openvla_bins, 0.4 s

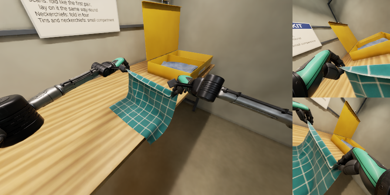R 145 -27 522, -15 47 87, 7 -87 48, 0, tips 14 44 124, 25 49 125, 4 51 127, -13 47 122, -28 49 110. L -123 -179 697, 33 27 90, -12 96 -24, 0, tips 15 -44 122, 21 -57 125, 4 -57 124, -13 -53 122, -28 -54 109. Base. Head 0 28. Camera 1292, 0 -81 -59

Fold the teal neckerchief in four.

134 127 136 128 131 129 0 128 128 128 128 128 128 128 128 128 128 128 128 128 128 128 134 127 137 131 127 128 1 128 128 128 128 128 128 128 128 128 128 128 128 128 128 128 128 128 128 128 128
